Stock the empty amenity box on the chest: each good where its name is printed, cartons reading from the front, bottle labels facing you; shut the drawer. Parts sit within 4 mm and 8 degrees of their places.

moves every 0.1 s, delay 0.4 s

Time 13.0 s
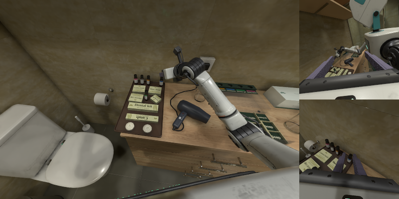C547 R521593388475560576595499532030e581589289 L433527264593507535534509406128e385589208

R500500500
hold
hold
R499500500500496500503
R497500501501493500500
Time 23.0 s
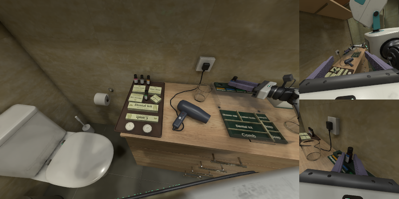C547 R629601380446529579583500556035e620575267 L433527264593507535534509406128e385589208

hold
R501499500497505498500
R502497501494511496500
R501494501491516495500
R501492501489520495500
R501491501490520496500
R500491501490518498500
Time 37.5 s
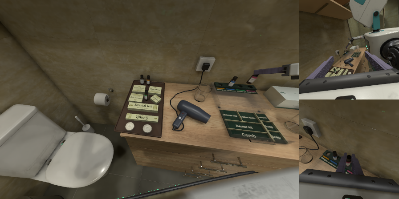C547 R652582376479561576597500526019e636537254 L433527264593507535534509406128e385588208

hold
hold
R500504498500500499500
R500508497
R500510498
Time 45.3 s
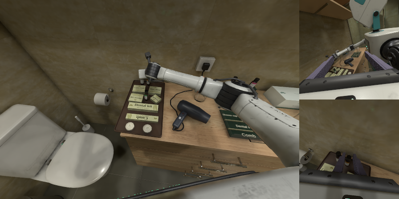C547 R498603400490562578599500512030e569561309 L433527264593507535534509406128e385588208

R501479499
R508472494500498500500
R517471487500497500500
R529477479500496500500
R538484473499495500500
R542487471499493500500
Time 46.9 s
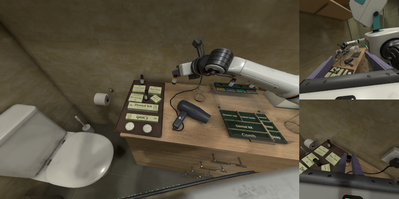C547 R539580374473562574594500534019e620548284 L433527264594507535534509406128e385589208

R551488502500492500500
R551490505500492500500
R550492509500492500500
R548496513500492500500
R546502515500492500500
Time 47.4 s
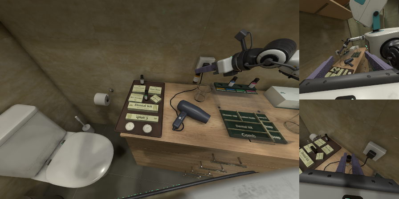C547 R566573369463562569588500547019e634539261 L433527264593507535534509406128e385589208

R543515516501493499500
R539527516501494499500
R534531515500495499500
R529527513500496499500
R522521511500497499500
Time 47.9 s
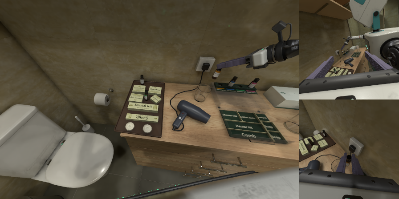C547 R594570374453562562580501560019e635538258 L433527264593507535534509406128e385589208

R517515508
R509508504
R503502501500500500500
hold
hold
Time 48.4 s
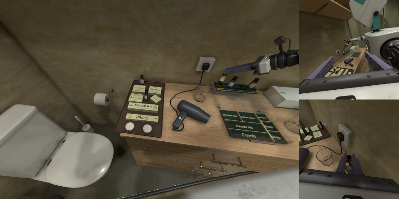C547 R611584382447562558574500568019e630544270 L433527264593507535534509406128e385589208

R500504500500499499500
R500509499500499498500
R500511499
R501510500
R500509500e500499501
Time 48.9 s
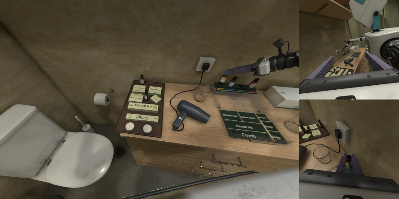C547 R613586383447562557573500568019e629545272 L433527264593507535534509406128e385589208

R500507500
R500505500
R500504500
hold
hold
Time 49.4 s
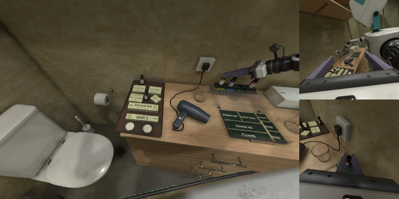C547 R613592383447563557573499569019e628545272 L433527264593507535534509406128e385589208

R500500500
R500497500500500500500
R500493500
R500490500
R500493500
hold
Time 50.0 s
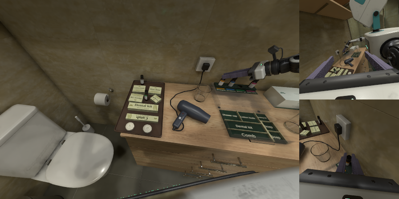C547 R613592383447563557573499569019e628545272 L433527264593507535534509406128e385589208

hold
R500502500
R500505500
R500507500
R500507500
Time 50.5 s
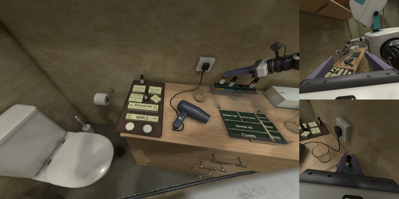C547 R613589383447563557573499569019e629545272 L433527264593507535534509406128e385589208

R500505500
R500504500
hold
hold
hold
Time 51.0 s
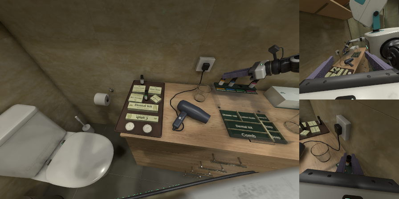C547 R613592383447563557573499569019e628546272 L433527264593507535534509406128e385589208

R500500500
R500497500
R500492500
R500490500501500500500
R500494500
hold
R500499500
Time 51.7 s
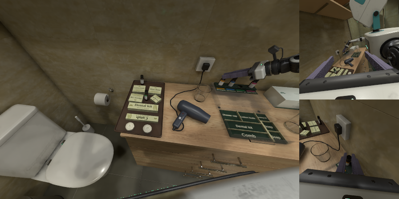C547 R613591383447563557573499569019e629545272 L433527264593507535534509406128e385589208

hold
R500500500
R500503500499500500500
R500505500
R500507500499499500500
R500507500
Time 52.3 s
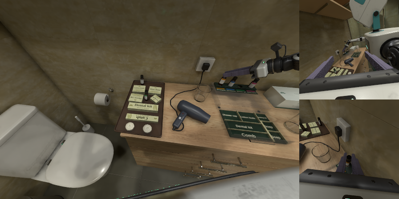C547 R613589383447562558573498569019e629545271 L433527264593507535534509406128e385589208

R499505500
R500503500
hold
hold
R500502500499500500511
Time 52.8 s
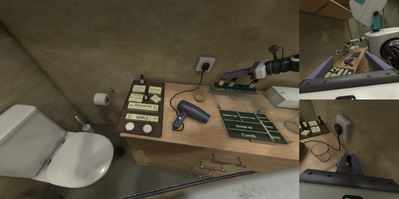C547 R613592383447563556572499569019e628546273 L433527264593507535534509406128e385589208

hold
hold
hold
hold
hold
hold
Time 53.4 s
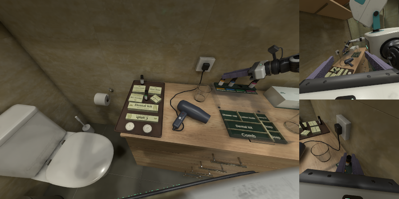C547 R613593383447563556572500569030e628546273 L433527264593507535534509406128e385589208

hold
hold
hold
hold
R500490500
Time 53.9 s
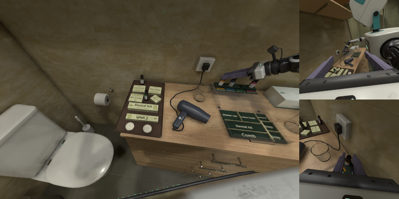C547 R613593383447563556572500569030e628546273 L433527264593507535534509406128e385589208

R498479499500501500500
R489473497500504500500
R478472496500507500500
R468472494500510499500
R461473492499512500500
R457474491499512500500
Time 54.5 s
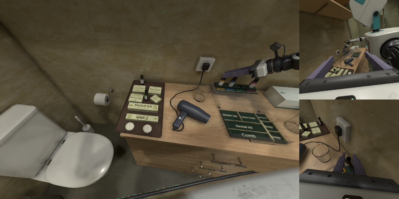C547 R612587382447563557573500568030e630543270 L433527264593507535534509406128e385589208

R456477492499513500500
R454489491499514500500
R453501490499514500500
R452508491499514501500
R452512491499515501500
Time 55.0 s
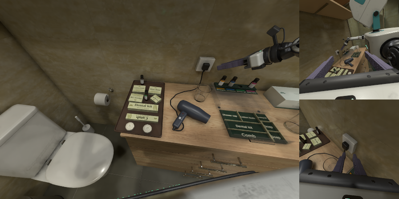C547 R593572379461564566586499552030e634538261 L433527264593507535534509406128e385589208

R453514491499515500500e485506532
R454513492500515500500e480508537
R454512492500515500500
R454514491499515500500
R453513491499514500500
